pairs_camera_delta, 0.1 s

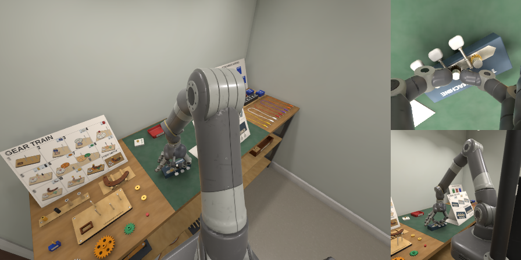R -99 198 874, 0 76 65, -100 -3 4, 9, tips 0 -17 157, 30 107 171, 0 15 160, -30 107 170. Base. Camera 767, 0 -76 -65

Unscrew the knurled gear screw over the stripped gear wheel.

position x=+0 y=+0 z=+1 rotation rx=+0.0 ry=-0.9 rz=-0.8 grip=+5 thumb thumb_x=+0 thumb_y=-2 thumb_z=+0 index index_x=+0 index_y=+3 index_z=-2 middle middle_x=+0 middle_y=+2 middle_z=+0 ring ring_x=+0 ring_y=+2 ring_z=-1 | base forward=+0 left=+0 turn_left=+0.0
